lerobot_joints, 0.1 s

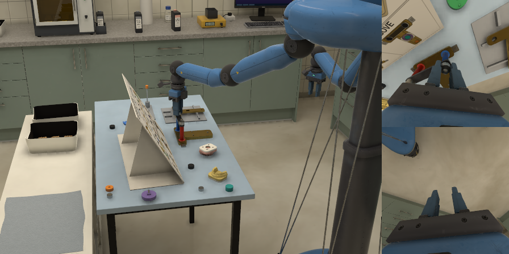R joints 10 30 76 0 -106 60, 600 -307 107, 0 0 -100, 94 34 0, 33. L joints 24 52 38 0 -90 -167, 652 469 114, 0 0 -100, 60 -80 0, 24. Torso joints 789. Base. Camera -1385 1327 1065, 82 -38 -42, -41 -91 0
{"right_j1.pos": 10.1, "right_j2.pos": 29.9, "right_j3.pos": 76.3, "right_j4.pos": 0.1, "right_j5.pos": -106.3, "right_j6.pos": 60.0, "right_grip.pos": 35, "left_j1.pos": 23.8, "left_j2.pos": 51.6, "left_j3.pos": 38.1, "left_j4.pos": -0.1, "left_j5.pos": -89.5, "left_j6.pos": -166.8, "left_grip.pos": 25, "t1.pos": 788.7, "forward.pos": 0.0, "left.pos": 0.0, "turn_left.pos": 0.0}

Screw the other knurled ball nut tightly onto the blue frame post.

{"right_j1.pos": 10.2, "right_j2.pos": 29.9, "right_j3.pos": 76.3, "right_j4.pos": 0.2, "right_j5.pos": -106.3, "right_j6.pos": 60.0, "right_grip.pos": 35, "left_j1.pos": 23.7, "left_j2.pos": 51.5, "left_j3.pos": 38.1, "left_j4.pos": 0.0, "left_j5.pos": -89.7, "left_j6.pos": -166.5, "left_grip.pos": 36, "t1.pos": 788.7, "forward.pos": 0.0, "left.pos": 0.0, "turn_left.pos": 0.0}
